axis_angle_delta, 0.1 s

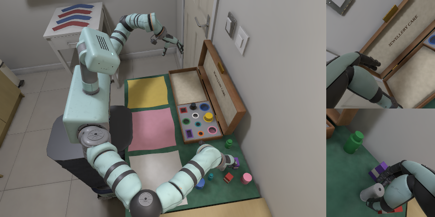R 629 -317 45, 0 0 -100, 100 0 0, 35, tips 12 15 104, 18 63 105, 3 63 105. L 494 248 263, 0 0 -100, -100 0 0, 81, tips 13 10 103, 18 -89 104, 3 -90 105. Base. Camera 374 -582 883, 3 60 -80, 99 -13 -7

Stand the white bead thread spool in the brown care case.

right gripper: 2.5; thumb: 0.1 0.5 0.0; index: 0.0 -0.5 0.0; middle: 0.0 -0.5 0.0
left position: 0.0 0.0 0.0; rotation: -0.08 -1.00 0.04 0.1
